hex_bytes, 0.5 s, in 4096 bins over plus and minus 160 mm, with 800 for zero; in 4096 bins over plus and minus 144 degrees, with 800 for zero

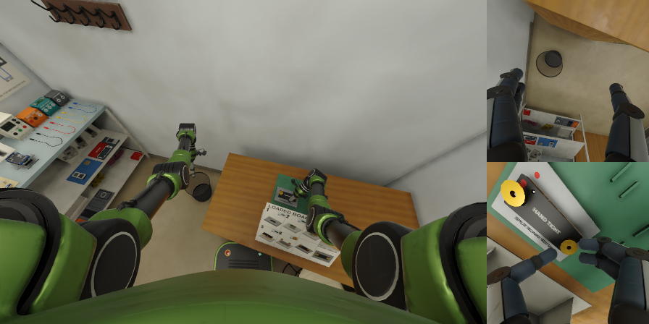R 331 1008 342, 0 100 2, 84 -1 55, 29, tips 0 -23 129, 12 23 130, -12 22 131. L -287 858 502, 0 100 0, -3 0 -100, 126, tips 0 75 145, 12 -74 147, -12 -74 147. Base. Camera 1062, 0 86 52, 100 0 0

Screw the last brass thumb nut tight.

7F38257FB8048014C1C54800800800800800800800800800800800800800800800000800800800800800800800800800800800800
